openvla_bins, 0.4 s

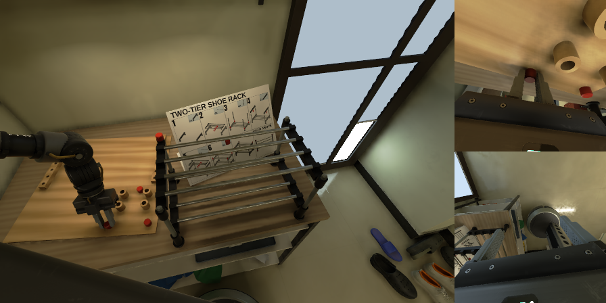R 482 86 337, 0 65 76, 34 71 -61, 110. L -410 244 689, 9 90 43, 98 -16 13, 22. Head 13 49. Camera 706, 0 -65 -76

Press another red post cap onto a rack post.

128 128 128 128 128 128 255 136 115 110 128 128 128 0 128 128
